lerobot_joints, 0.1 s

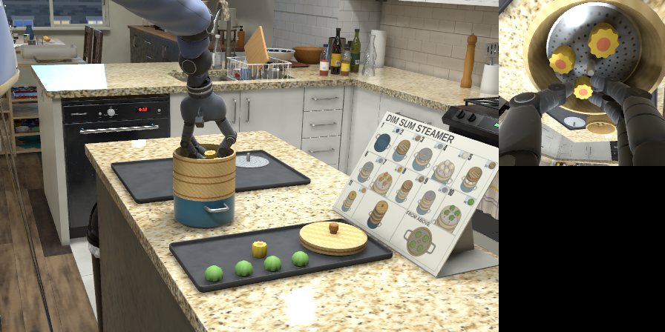R joints 98 57 -116 120 -51 -5 -14, 684 -240 165, 18 31 -93, -95 31 -8, 24, tips 0 -24 177, 15 22 178, -15 22 178. Torso joints 916. Base. Camera 501 -1705 583, 18 94 -29, 98 -18 3
{"j1.pos": 98.4, "j2.pos": 57.2, "j3.pos": -115.5, "j4.pos": 119.7, "j5.pos": -50.7, "j6.pos": -5.4, "j7.pos": -14.0, "grip.pos": 16, "thumb_x.pos": 0.0, "thumb_y.pos": -24.0, "thumb_z.pos": 176.6, "index_x.pos": 15.2, "index_y.pos": 22.4, "index_z.pos": 178.5, "middle_x.pos": -15.2, "middle_y.pos": 22.3, "middle_z.pos": 177.8, "t1.pos": 916.4, "forward.pos": 0.0, "left.pos": 0.0, "turn_left.pos": 0.0}

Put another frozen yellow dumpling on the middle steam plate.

{"j1.pos": 98.4, "j2.pos": 57.2, "j3.pos": -115.5, "j4.pos": 119.7, "j5.pos": -50.6, "j6.pos": -5.5, "j7.pos": -14.1, "grip.pos": 14, "thumb_x.pos": 0.0, "thumb_y.pos": -23.0, "thumb_z.pos": 176.6, "index_x.pos": 15.2, "index_y.pos": 21.4, "index_z.pos": 178.5, "middle_x.pos": -15.2, "middle_y.pos": 21.3, "middle_z.pos": 177.8, "t1.pos": 916.4, "forward.pos": 0.0, "left.pos": 0.0, "turn_left.pos": 0.0}
